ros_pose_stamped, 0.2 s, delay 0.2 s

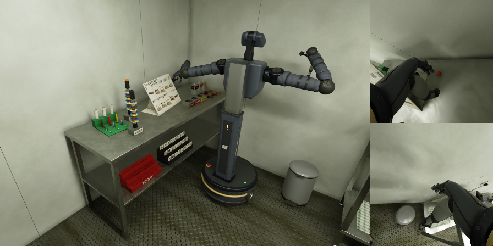R 330 -430 1179, 0 0 -100, 87 -50 0, 96, tips 15 -12 123, 21 106 124, 4 106 125, -13 107 122, -28 104 102. L 143 784 943, 0 -1 -100, 64 -77 1, 48, tips 15 -15 124, 23 -79 125, 7 -79 125, -10 -40 66, -22 -39 59. Base. Camera -1595 -652 1613, 71 54 -46, 61 -79 2
right_pose: {position: {x: 0.3304, y: -0.4295, z: 1.1787}, orientation: {x: -0.866, y: -0.500, z: 0.001, w: 0.000}}
right_gripper: {position: 0.0960}
right_thumb: {thumb_x: 0.0149, thumb_y: -0.0121, thumb_z: 0.1231}
right_index: {index_x: 0.0211, index_y: 0.1056, index_z: 0.1242}
right_middle: {middle_x: 0.0040, middle_y: 0.1063, middle_z: 0.1253}
right_ring: {ring_x: -0.0125, ring_y: 0.1067, ring_z: 0.1216}
right_little: {little_x: -0.0281, little_y: 0.1044, little_z: 0.1022}
left_pose: {position: {x: 0.1429, y: 0.7842, z: 0.9429}, orientation: {x: 0.941, y: 0.338, z: -0.001, w: 0.005}}
left_gripper: {position: 0.0484}
left_thumb: {thumb_x: 0.0149, thumb_y: -0.0152, thumb_z: 0.1242}
left_index: {index_x: 0.0233, index_y: -0.0786, index_z: 0.1253}
left_middle: {middle_x: 0.0066, middle_y: -0.0787, middle_z: 0.1251}
left_ring: {ring_x: -0.0098, ring_y: -0.0400, ring_z: 0.0663}
left_little: {little_x: -0.0216, little_y: -0.0394, little_z: 0.0591}
base: {forward: 0.0000, left: 0.0000, turn_left: 0.000}

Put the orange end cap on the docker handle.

right_pose: {position: {x: 0.3305, y: -0.4296, z: 1.1787}, orientation: {x: -0.866, y: -0.500, z: 0.001, w: 0.000}}
right_thumb: {thumb_x: 0.0149, thumb_y: -0.0120, thumb_z: 0.1231}
left_pose: {position: {x: 0.0978, y: 0.8239, z: 0.8774}, orientation: {x: 0.883, y: 0.470, z: 0.000, w: 0.001}}
left_gripper: {position: 0.0486}
left_thumb: {thumb_x: 0.0151, thumb_y: -0.0150, thumb_z: 0.1242}
left_index: {index_x: 0.0238, index_y: -0.0786, index_z: 0.1254}
left_middle: {middle_x: 0.0066, middle_y: -0.0787, middle_z: 0.1255}
left_ring: {ring_x: -0.0099, ring_y: -0.0408, ring_z: 0.0658}
left_little: {little_x: -0.0214, little_y: -0.0394, little_z: 0.0591}
base: {forward: 0.0002, left: 0.0000, turn_left: 0.000}
